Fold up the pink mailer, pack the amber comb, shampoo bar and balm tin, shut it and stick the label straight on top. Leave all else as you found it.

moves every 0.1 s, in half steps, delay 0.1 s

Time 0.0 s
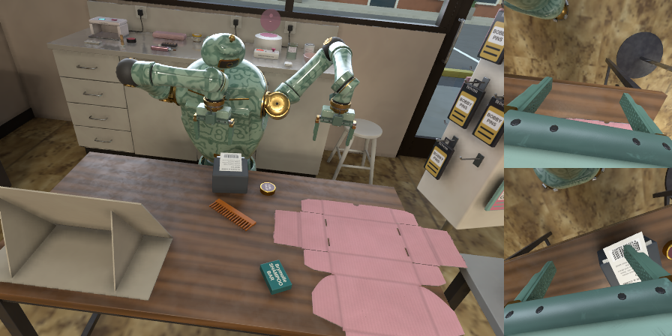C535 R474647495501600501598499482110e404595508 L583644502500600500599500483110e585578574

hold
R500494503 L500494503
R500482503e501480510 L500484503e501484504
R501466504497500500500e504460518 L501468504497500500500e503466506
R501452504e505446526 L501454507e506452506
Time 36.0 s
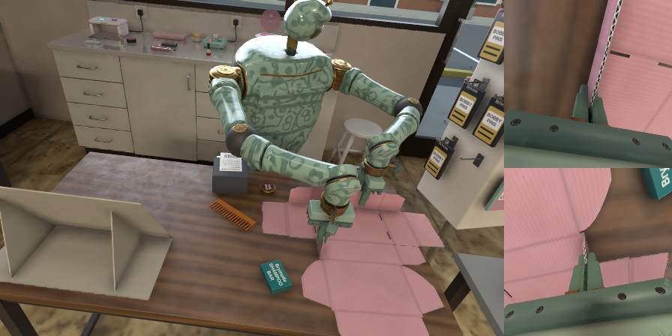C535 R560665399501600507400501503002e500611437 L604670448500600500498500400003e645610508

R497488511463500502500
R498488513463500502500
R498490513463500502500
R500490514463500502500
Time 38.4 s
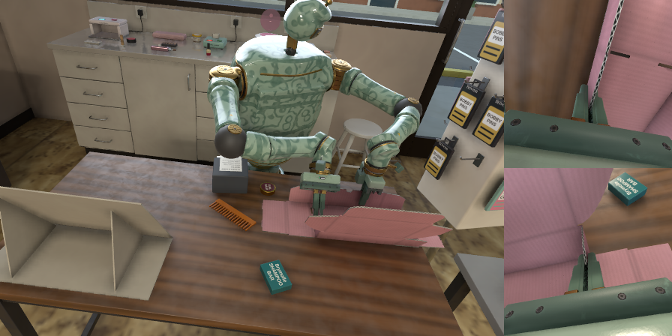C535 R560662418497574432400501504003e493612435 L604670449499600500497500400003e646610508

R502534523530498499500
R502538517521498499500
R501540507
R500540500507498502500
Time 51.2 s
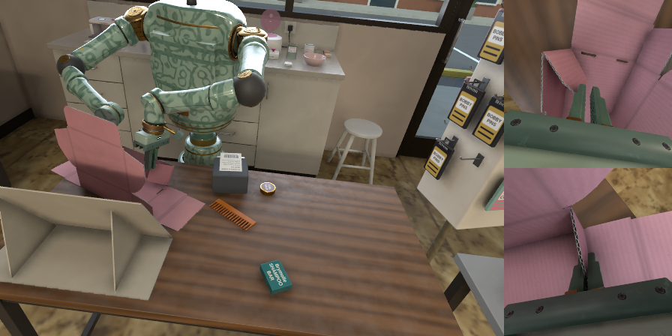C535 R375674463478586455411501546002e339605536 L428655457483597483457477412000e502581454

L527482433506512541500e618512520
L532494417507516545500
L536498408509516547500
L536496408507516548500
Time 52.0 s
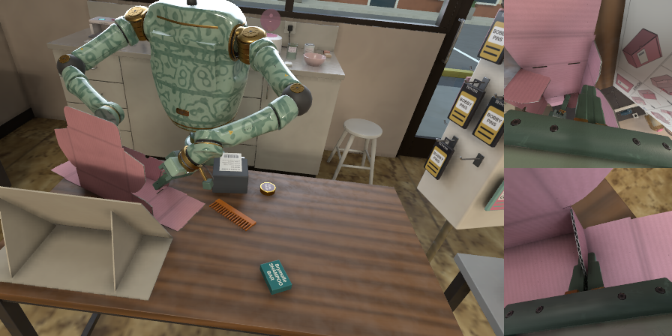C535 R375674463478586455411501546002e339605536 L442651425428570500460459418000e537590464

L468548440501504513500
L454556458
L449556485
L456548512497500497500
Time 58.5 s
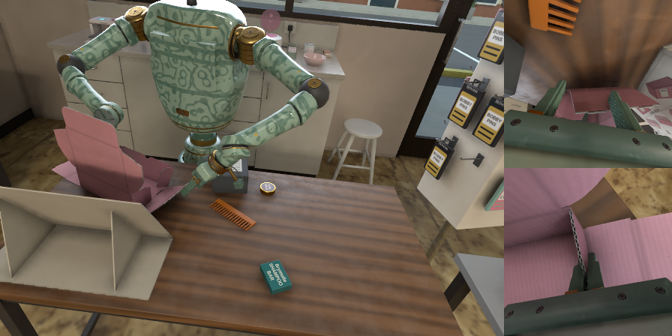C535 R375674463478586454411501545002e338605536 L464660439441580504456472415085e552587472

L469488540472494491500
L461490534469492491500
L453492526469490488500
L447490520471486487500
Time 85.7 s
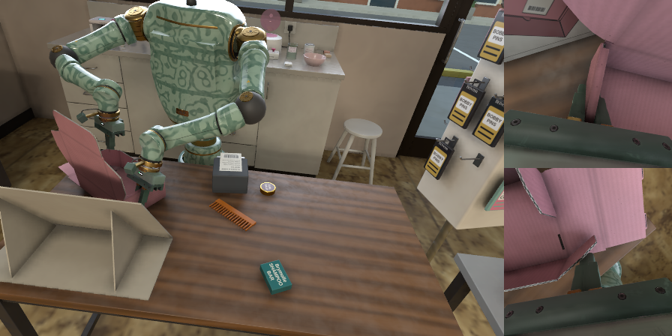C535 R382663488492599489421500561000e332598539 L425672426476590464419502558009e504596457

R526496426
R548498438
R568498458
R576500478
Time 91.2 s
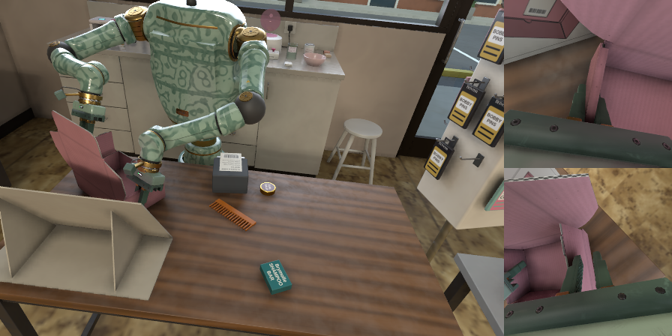C535 R373643466485589457418514556028e331596541 L425672425476590464419502558009e504596457

R517530483507508513530
R513536488505506509500
R510544493504504507503
R504550499504504504500
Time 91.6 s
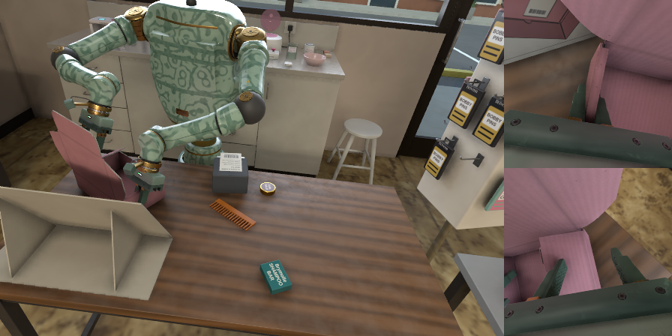C535 R377649462474589462421503561072e339598532 L425672425476590464419502558009e504596457

R500550503503502503488
R497548503503502503500
R496548504504502504472
R497548506506502506500
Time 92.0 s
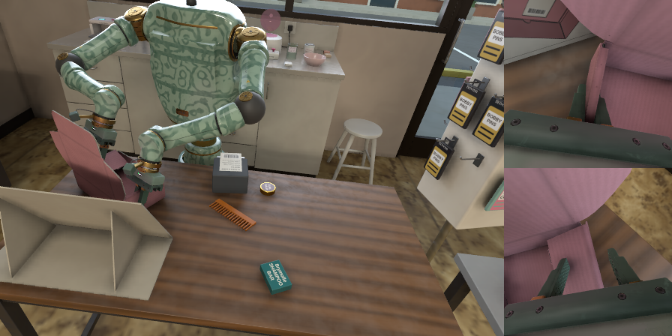C535 R377658462471589465422500563063e342602531 L425672425476590464419502558009e504596457

R493538507506502506494
R498524504501502501500
R501514501499500499490
R500506500497498497500
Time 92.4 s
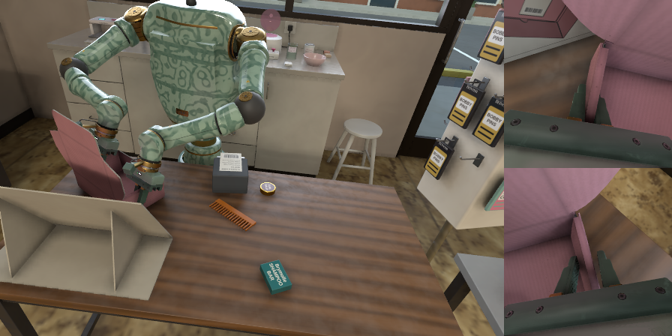C535 R377666462468589467423496564030e344606531 L424672426475590464419501559009e504596457

R497504503500498500490
R499502501501500501490
R497500503503502503491
R497500503504502502491
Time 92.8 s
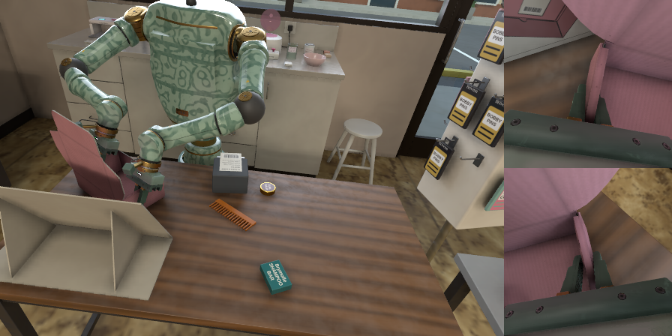C535 R377666462471589464422500563017e343606532 L424672426476590465419501559009e504596457

R499500501506502503493
R499498501504502504494
R500498500503504503495
R499500499503504503495
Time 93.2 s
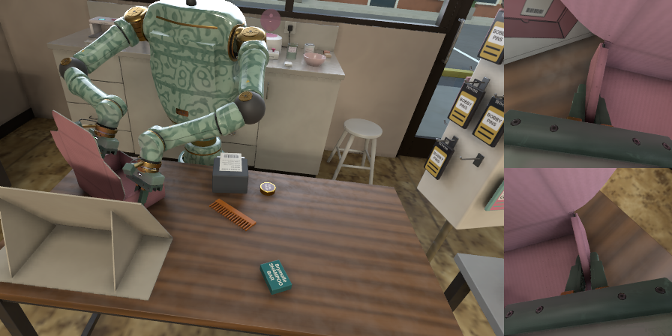C535 R377666462471589464421499562009e343606532 L425672426476590465419502559009e504596457

hold
hold
hold
R499506501504506502508
R499518501
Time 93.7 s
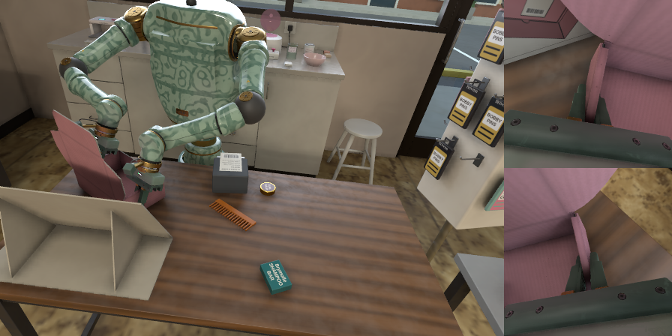C535 R377666462471589464421499561009e343606532 L425672425476590465419501559009e504596457

R500526500503504503508
R500532500501502501508
R500528500501502501508
R499514501
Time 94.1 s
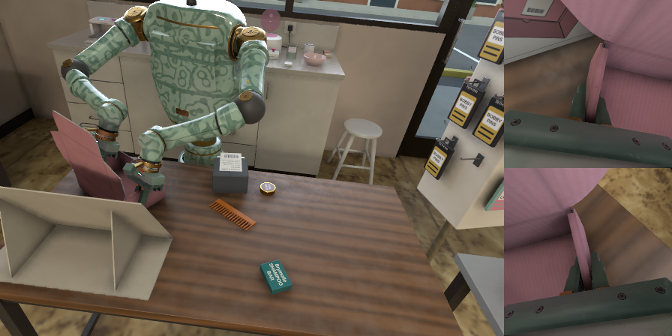C535 R377670462471589465422499562011e344607532 L425672425476590465419502559009e504596457

R499510501
R500516500
R500518500
R500520500
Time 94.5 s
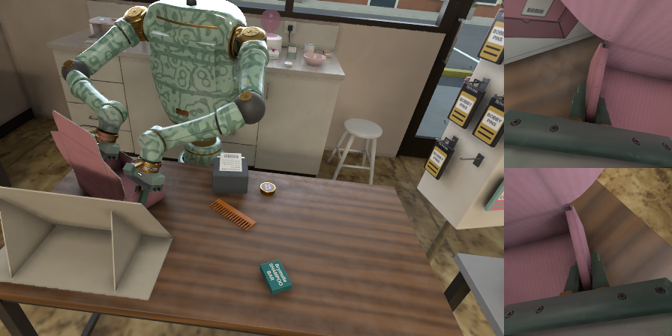C535 R377671462471589465422499562011e344608532 L425672425476590465419502559009e504596457

R497520500
R497520500
R497520500
hold
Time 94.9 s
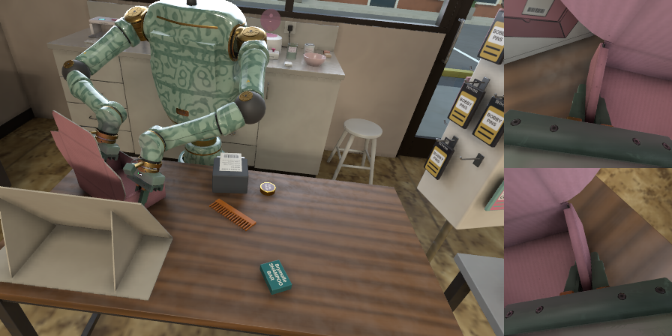C535 R377672463473590467422499562011e344608532 L425672426476590464419502559009e504596457

hold
hold
R499500499500500500500
hold
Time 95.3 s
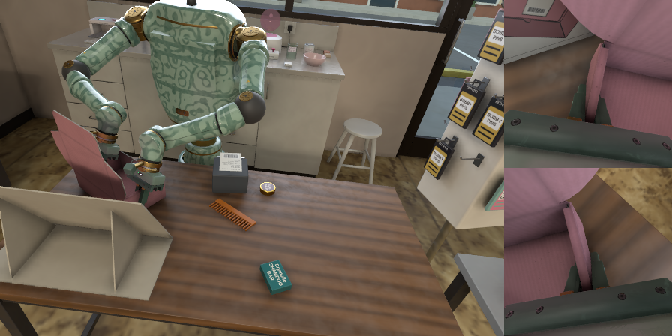C535 R378672463473591467422499562011e344608532 L425672426476590464419502559009e504596457

hold
hold
R500500500500500500500
hold
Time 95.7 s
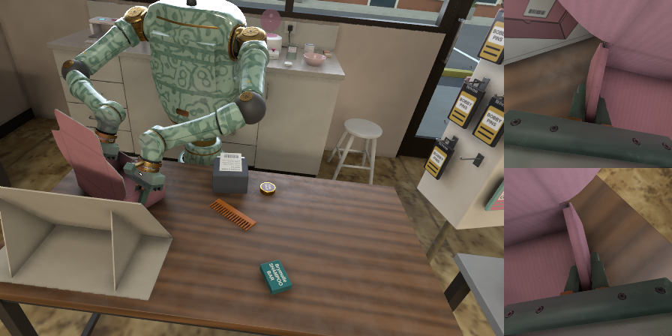C535 R377672463474591467422500562011e344608532 L425672425476590464419502559009e504596457

hold
hold
R500500500500500500510
R500500500500500500505
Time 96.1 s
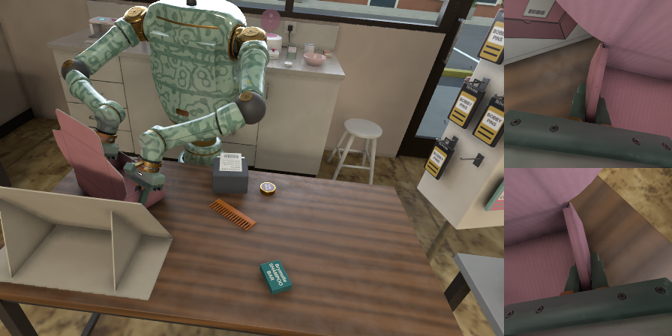C535 R378672463474591467422500562013e344608532 L425672425476590464419502559009e504596457

hold
hold
hold
hold
R500504500500500500494
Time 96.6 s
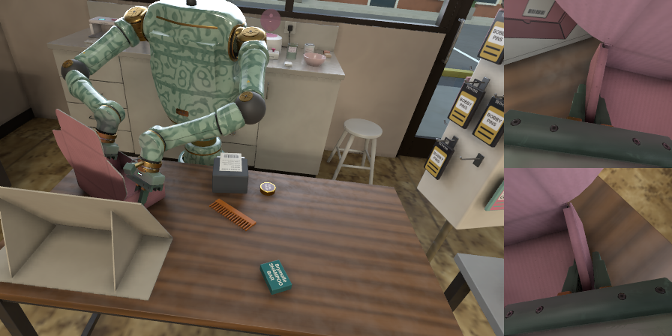C535 R377672463475591467422500562015e344608533 L425672425476590464419502559009e504596457

R500512500
R499522499500500503497
R499522501
R499522501500502503500
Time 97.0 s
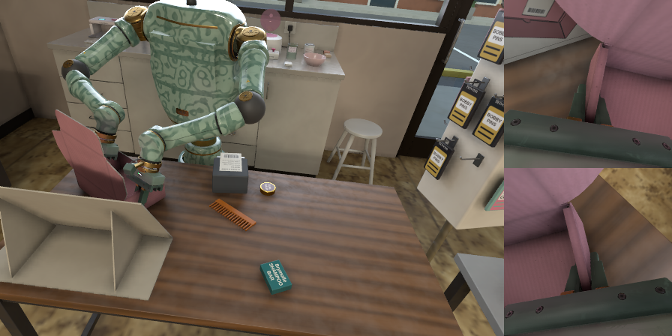C535 R378672462475591467421501561010e344608533 L425672425476590464419502558009e504596457

R499520501500502503495
hold
R499522501
R499516501 L497496500
R499508501 L497488500
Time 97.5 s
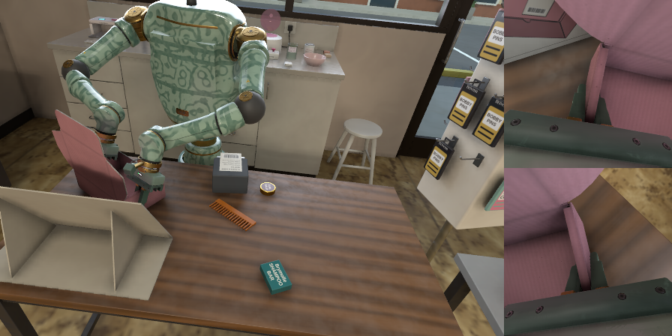C535 R378672462475591467421501561009e344608533 L425672425476590464419502558009e504596457

R508504506500496503500 L515484519496492504500
R522504512500484503500 L545488548496480504500
R535506519503474503500 L568494571497472503500
R539508521503472503500 L573496577500470503500
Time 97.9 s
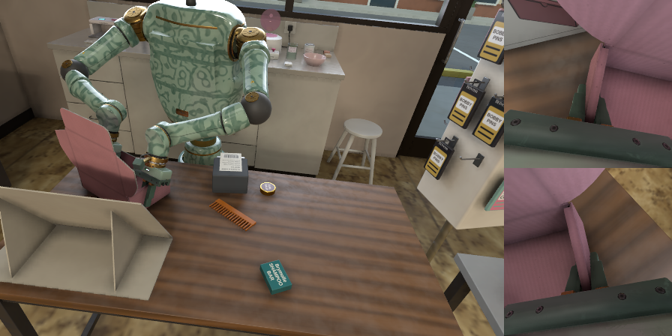C535 R380672463478591464417502555009e343608534 L429671429479590461415502553009e509596457

R541508519504472502500 L572498578500470503500
R542508518504472504500 L570500580499470501500
R539514515503478503500 L560504569499474501500
R531522512503484503526 L548512556499480501526
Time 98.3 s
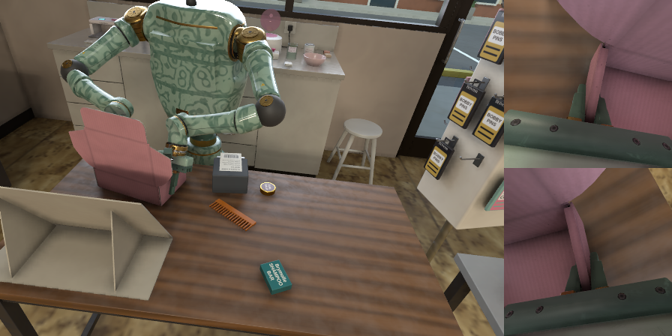C535 R390672467488591460405501532009e342609535 L446671447488590457404502529009e519598460

R520524509503492503500 L529512536499488501500
R508518506501498501514 L514508517497496500517
R503488509496502501500 L510478510
R500448514490502504500 L514438517496502501503
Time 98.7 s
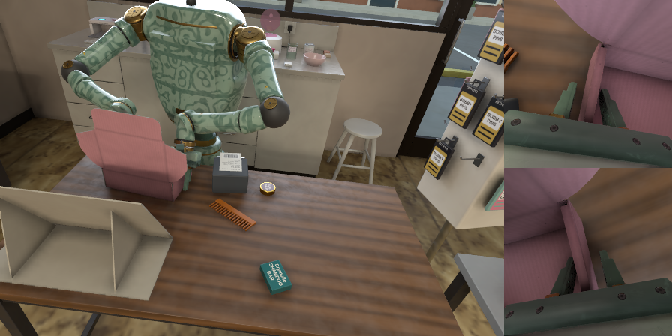C535 R393673469491592462403501525037e343609534 L451672453491590457402501521037e523600462

R498410518489500505500 L515406524494502503500
R497396523491498505500 L516398529496502501500
R497422517494498503500 L512426522499502501500
R498464507497500500503 L507466510
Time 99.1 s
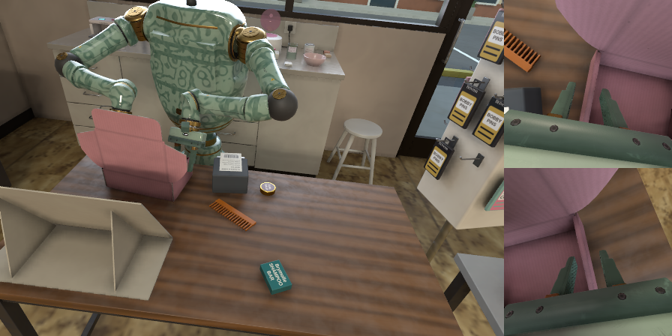C535 R393658472489590457403500524037e339603534 L454656458489589455403500522040e527593460

R500492503500500500500
R500498500
L500500500
hold
hold
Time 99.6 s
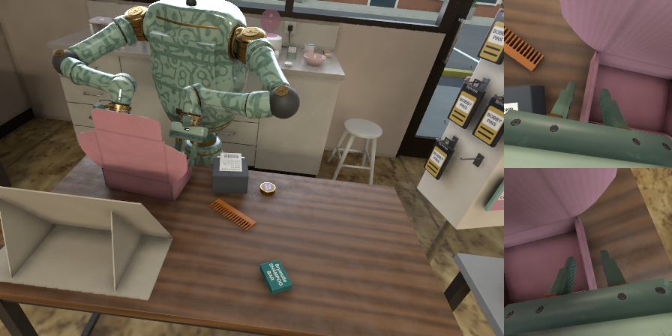C535 R393653473489589456403500524040e337600534 L454651459489589455403499523040e528591460

hold
hold
L501498501
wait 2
R497498503500504500500 L507498499500496500506
R474494513500524492500 L536494483508476503500
R451488527499548484500 L569490468518456508506
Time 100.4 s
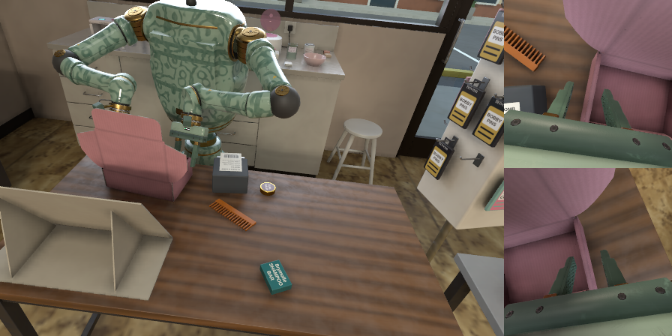C535 R392653473488589456404500527040e337600534 L456651458490589455402499520046e528590460

R438484534500560480500 L586486460525444509500
R437484535499562479500 L589484457527440511506
R435484534501562477500 L586484457525440509500
R438484534502562479500 L586486457525442509506
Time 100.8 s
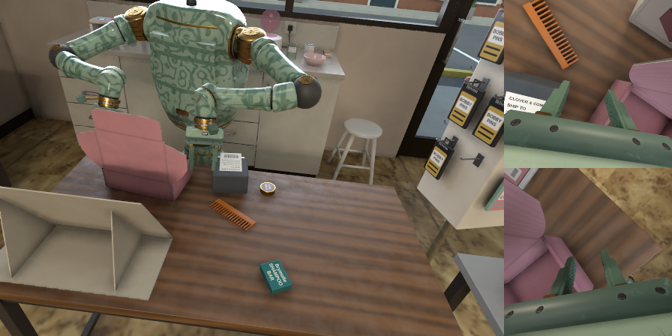C535 R379650480485591462424514564040e331598542 L473648449498595469403492479058e543584466

R438484534502562479500 L583494457525444509500
R438484534500562480500 L579504452524444508505
R438484534500562480500 L564530445524444508500
R438484534502562479500 L550556439522448506503
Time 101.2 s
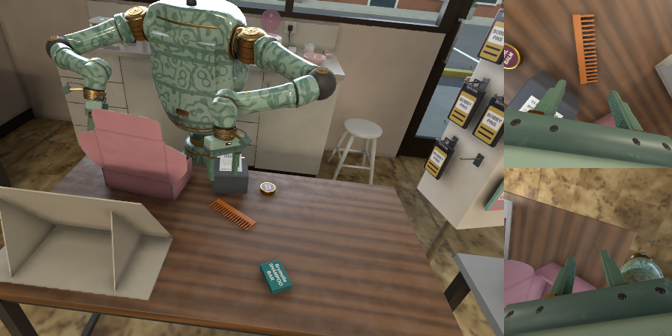C535 R366646487484594470462522590040e324594552 L490648440501599487420493440069e555580474

R438486534502562479500 L537560446517460506500
R440484532502560479500 L524546461510472504500
R441484534500560480500 L513524482504486502500e489504491
R444484534500560480500 Le496496496
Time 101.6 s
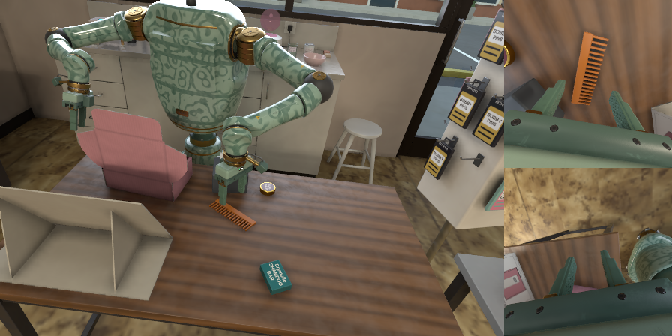C535 R354643494487596477508524597040e319589563 L497659430499600499439498421072e553582473

R454488527500548483500
R467490518500532489500
R484496510500516494500
R496498504501506499500
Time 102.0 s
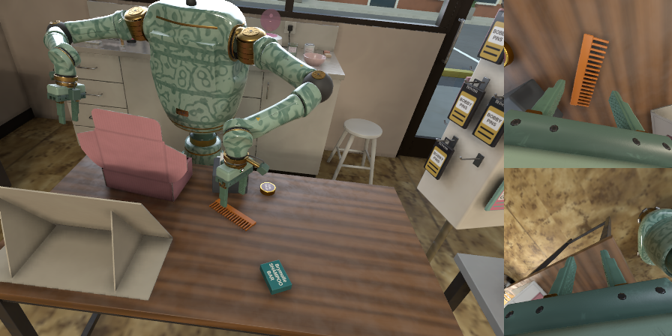C535 R345641499491598481538522590040e316585573 L497659430499600498439498421072e553582472

hold
hold
L501534501503502500500
L503564503
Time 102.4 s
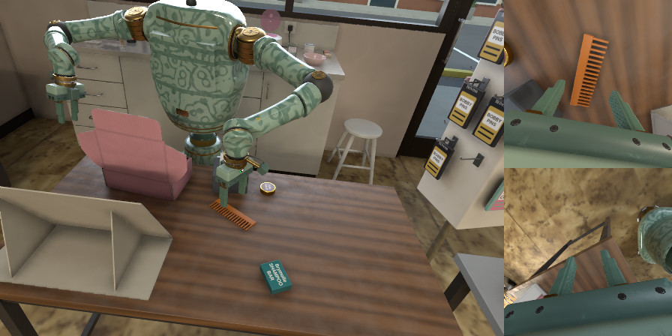C535 R345641499491598481541521589040e316585573 L497660430499600498439498421072e553582472

L501570501503502500500
L499554501
L499534501
L500518503
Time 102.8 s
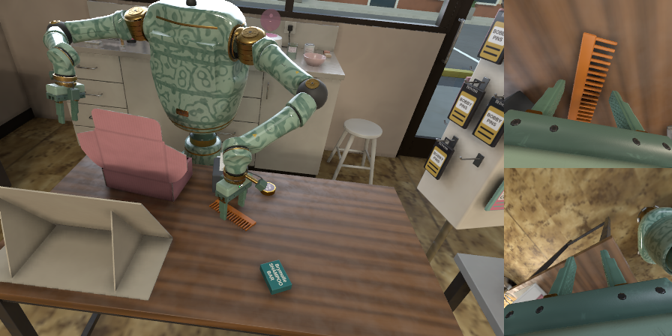C535 R345641499491598481541521589040e316585573 L498673430500600501438500421072e549587471

hold
L500502500
hold
L500500500500500500471
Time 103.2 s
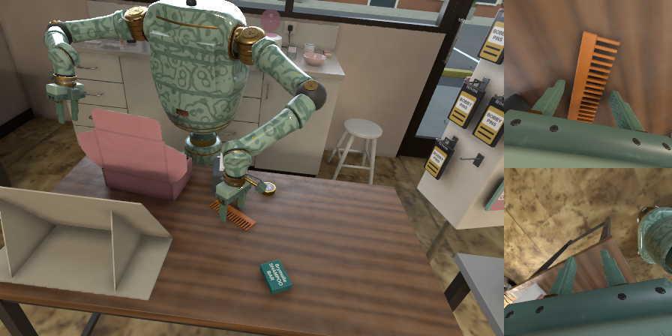C535 R345641499491598481541521589040e316585573 L498675430499600500438500421072e549588471

L501498501
hold
hold
L500486500
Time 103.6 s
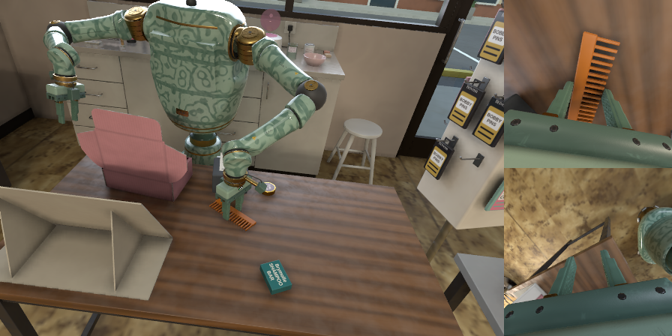C535 R345641499491598481541521589040e316585573 L498675430500600500438500421047e549588471

L500460500500500500495
L500440500
L500434500
L501450501
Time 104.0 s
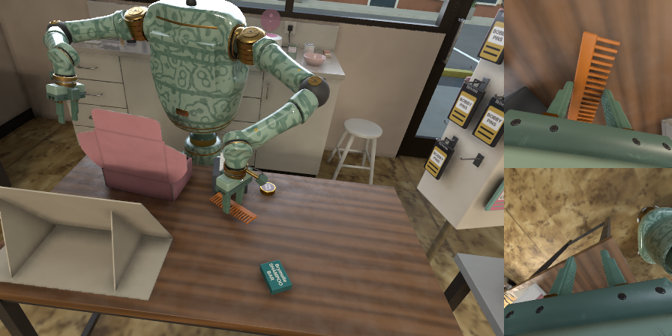C535 R345641499491598481541521589040e316585573 L498668430499600500438500421047e551586471

L501476501
hold
hold
hold
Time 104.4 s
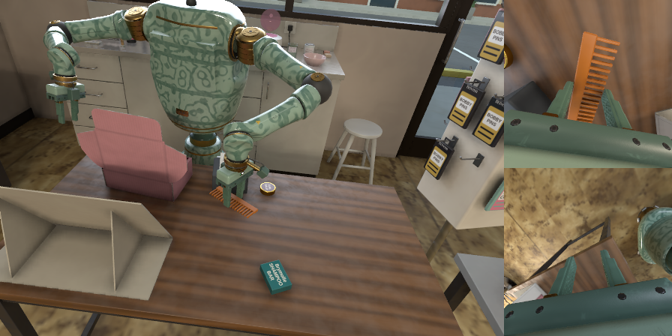C535 R345641499491598481541521589040e316585573 L498661430499600501438500421047e552583472

L485466519500496500500
L465438542500492500500
L442440569499488499500
L424464589501484499500
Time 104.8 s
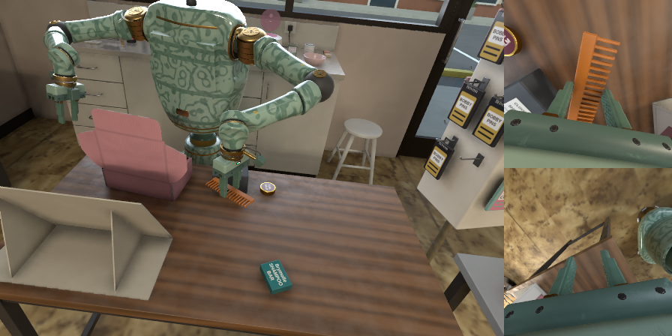C535 R345641499491598481541521589040e316585573 L493654435499600500441500419047e553581472

L417478598501482499500e467494474
L414482598503480500500e453492465
L409484592501480501500
L402488582501482501500
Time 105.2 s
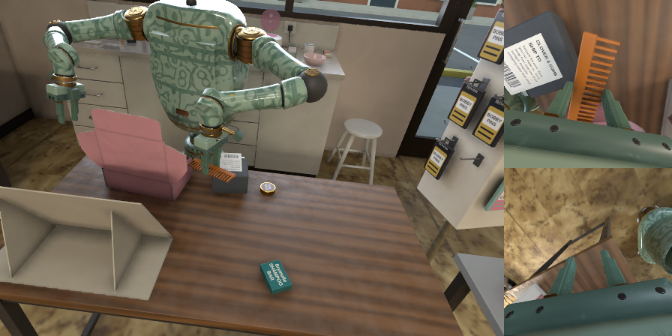C535 R345641499491598481541521589040e316585573 L476649455500600500453500412047e547580468

L388494562501482501500
L379502544503482500500
L373506535503480500500
L372506531500480500500
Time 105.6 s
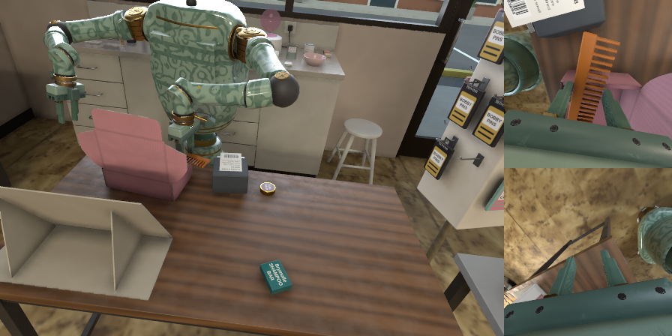C535 R345641499491598481541521589040e316585573 L452649467500600501465501406047e526581457

L371506529499482501500
L379506527500484503500
L423502518500488503500
L470500506
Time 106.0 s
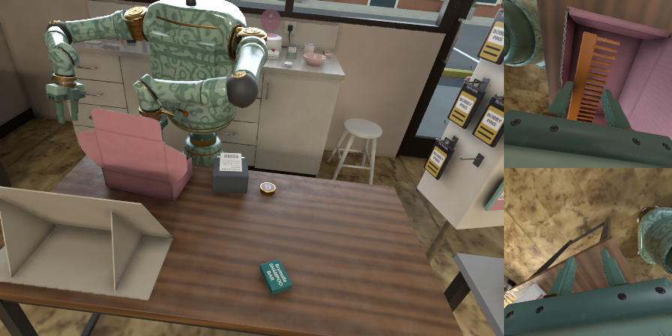C535 R345641499491598481541521589040e316585573 L427650472501600501477501403047e498582454

hold
hold
hold
hold
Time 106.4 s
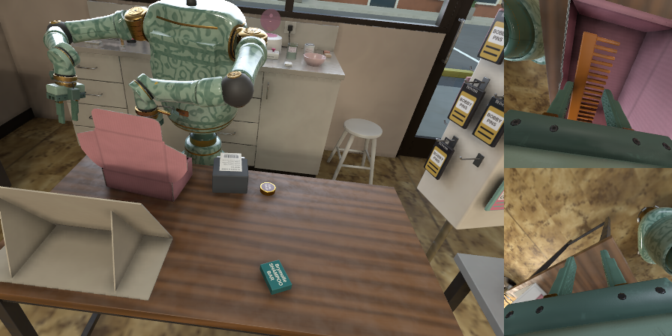C535 R345641499491598481541521589040e316585573 L425650473500600500478500402047e494582455

L500534500
L500566500
L500582500
L499578499
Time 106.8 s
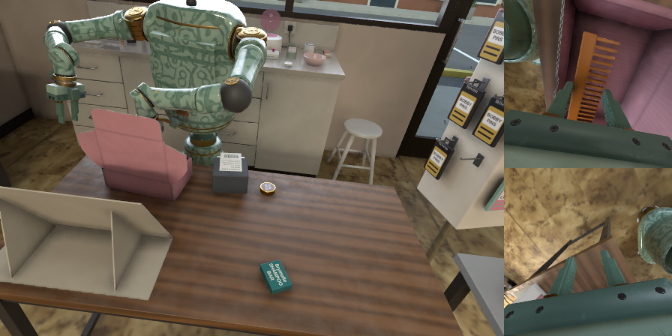C535 R345641499491598481541521589040e316585573 L425659472500600500478500402047e494586455

L499566501
L500550503
L501530501
L500516500500500500510
